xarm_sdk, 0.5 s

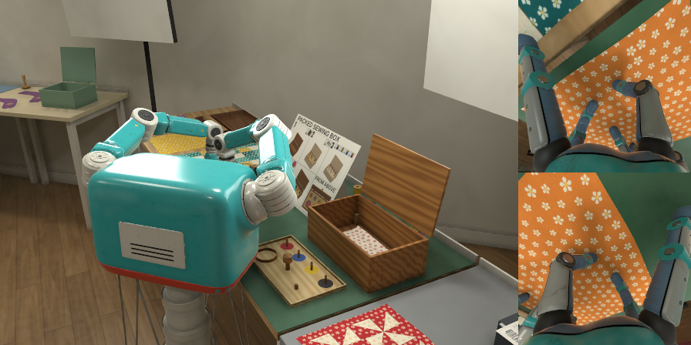R 491 60 12, 1 0 -100, -84 55 -1, 32, tips 0 -23 123, 96 0 109, 0 22 122, -95 0 110. L 599 168 13, 1 -1 -100, 84 -54 1, 33, tips 0 23 123, 96 0 109, 0 -23 123, -96 0 108. Base. Camera -1008 -650 825, 85 33 -40, 35 -94 -3
right.set_servo_cartesian([491.4, 60.3, 12.1, -179.5, 0.1, -123.0])
right.set_gripper_position(215)
right.move_thumb(0.0, -22.9, 122.6)
right.move_index(96.2, 0.0, 108.5)
right.move_middle(0.0, 22.4, 122.2)
right.move_ring(-94.8, 0.0, 109.9)
left.set_servo_cartesian([599.2, 167.8, 12.6, 179.4, 0.0, 57.1])
left.set_gripper_position(224)
left.move_thumb(0.0, 23.4, 123.2)
left.move_index(95.7, 0.0, 109.1)
left.move_middle(0.0, -23.2, 122.7)
left.move_ring(-96.4, 0.0, 108.4)
base.move(0.0, 0.0, 0.0)

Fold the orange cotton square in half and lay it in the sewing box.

right.set_servo_cartesian([492.0, 59.6, 9.6, -179.4, 0.0, -123.0])
right.set_gripper_position(217)
right.move_thumb(0.0, -24.5, 123.4)
right.move_index(95.6, 0.0, 109.4)
right.move_middle(0.0, 23.4, 123.1)
right.move_ring(-94.3, 0.0, 109.8)
left.set_servo_cartesian([598.9, 167.4, 9.5, 179.5, 0.1, 57.0])
left.set_gripper_position(222)
left.move_thumb(0.0, 22.4, 123.3)
left.move_index(96.2, 0.0, 108.5)
left.move_middle(0.0, -22.6, 123.2)
left.move_ring(-96.4, 0.0, 108.0)
